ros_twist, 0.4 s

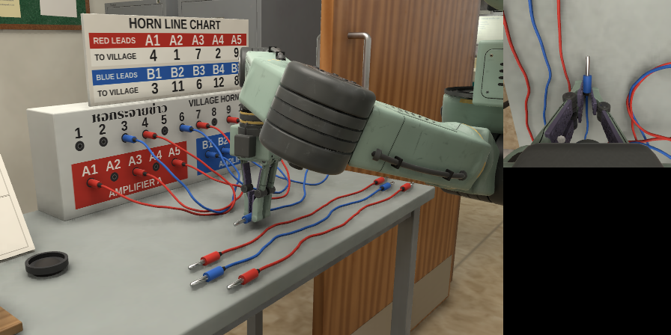R 572 111 31, 0 5 -100, 100 8 0, 12. Base. Camera 31 766 324, 62 -74 -25, -77 -64 -1

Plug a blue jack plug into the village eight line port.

twist: {linear: {x: 0.070, y: -0.071, z: 0.155}, angular: {x: 0.01, y: 0.01, z: -0.59}}
gripper: {position: 0.000}
cmd_vel: {linear: {x: 0.000, y: 0.000}, angular: {z: 0.000}}
